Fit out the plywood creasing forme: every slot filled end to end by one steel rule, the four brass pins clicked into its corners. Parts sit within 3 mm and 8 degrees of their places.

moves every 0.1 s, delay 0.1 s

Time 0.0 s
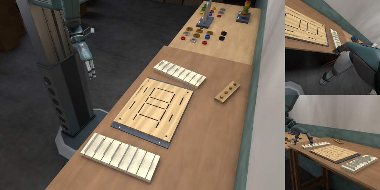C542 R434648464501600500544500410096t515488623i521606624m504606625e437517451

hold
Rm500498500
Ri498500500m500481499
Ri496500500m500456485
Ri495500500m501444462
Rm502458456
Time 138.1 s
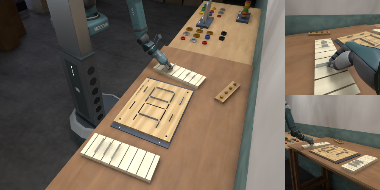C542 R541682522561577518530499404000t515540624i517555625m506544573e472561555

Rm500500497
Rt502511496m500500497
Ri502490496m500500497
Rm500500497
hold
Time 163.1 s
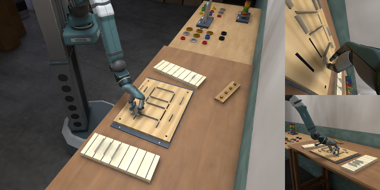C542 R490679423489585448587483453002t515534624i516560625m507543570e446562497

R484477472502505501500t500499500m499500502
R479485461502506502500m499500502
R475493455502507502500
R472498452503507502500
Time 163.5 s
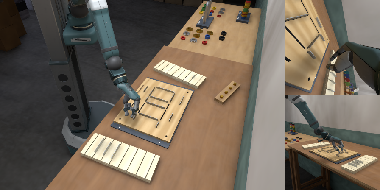C542 R483671410484586451584486447003t515533624i516560625m506543573e441558497

R472499451503507503500
R472500452502506502500
R473501454502506502500
R476504460502505502500
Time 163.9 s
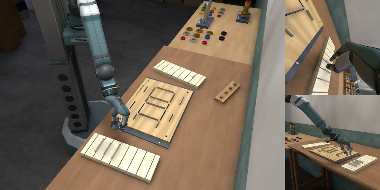C542 R471671390476587457578491438004t515533624i516560625m506543574e436565489

R480507467501504501500
R486511477501503501500
R493512487
R497508495
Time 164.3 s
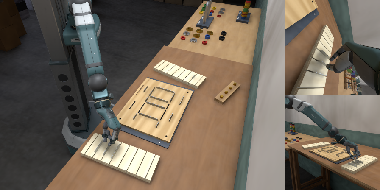C542 R464675378472588461575495434004t515533624i516560625m506543574e432576483

hold
hold
hold
R500506500
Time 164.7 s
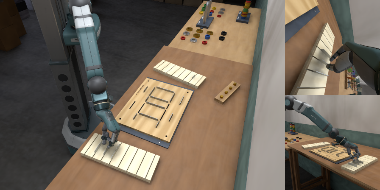C542 R463676377472588461575494434004t515533624i516560625m506543574e432578482

R500511500
R500512500
R500510500
R500505500
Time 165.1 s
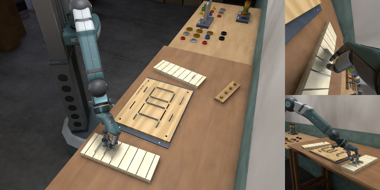C542 R463680377472588461575494434004t515533624i516560625m506543574e432581481

hold
hold
R500500500t500504500i500497500
hold
Rt500504500
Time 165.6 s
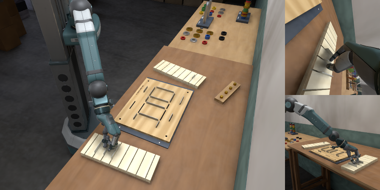C542 R463681377472588461575494434002t515535624i516559625m506543574e433582481

Rt500504500i500497500
Ri500497500
Rt500504500i500497500
Rt500504500i500496500
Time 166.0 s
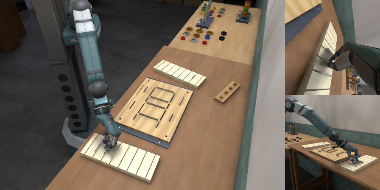C542 R463681377472588461575494434000t515539624i516556625m506543574e433582481

Rt500504500
Rt500502499i500498499
Rt501506497i501494497m500500498
Rt502510495i502490495m500500497
Ri502490496
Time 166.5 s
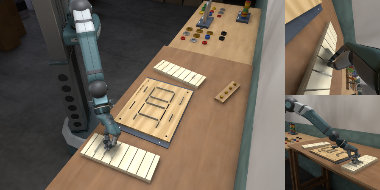C542 R463681377472588461575494434000t515540624i516555625m506543574e433582481

Rm500500497
Rt501510497m500500497
Rm501500497
Rm501500497
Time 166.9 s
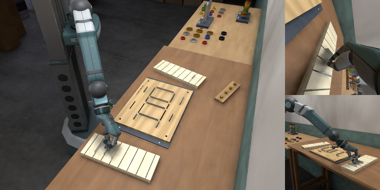C542 R463681377472588461575494434000t515541623i517553624m506543570e433582481

hold
R500495500m500500497
R500487500
R502480507m500500497
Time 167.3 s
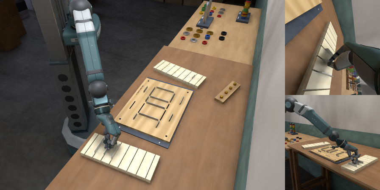C542 R463681377472588461575494434000t515541624i517554625m507544567e433581481

R506476519500499499500
R510480532500498498500
R514489543500498498500m500501499
R516496548500497498500
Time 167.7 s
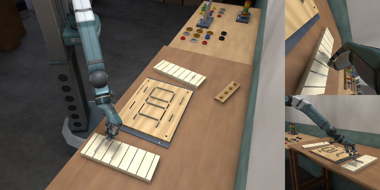C542 R466672384474588460576493435000t515542624i517554625m507544564e433570486

R516499549500497498500
R517500550500496498500
R517500550500496498500
R517500549501496497500
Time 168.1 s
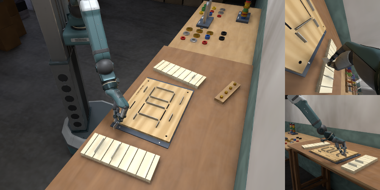C542 R473671405479588458579490439000t515542624i517554625m507545563e436558494

R517500549501496497500
R517501549501495498500
R517502549501495498500
R515505544501495498500
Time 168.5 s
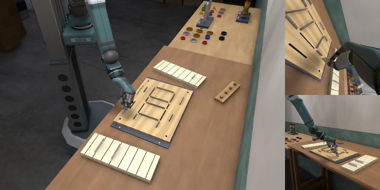C542 R480671426485589457582487444000t515542624i517554625m507545563e439551502

R513509537500496498500
R510512527500497498500
R506515515501498499500
R503513507
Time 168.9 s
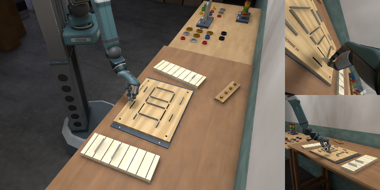C542 R485674442491590457585484450000t515542624i517554625m507545563e443549506

hold
Rt502509497
hold
hold
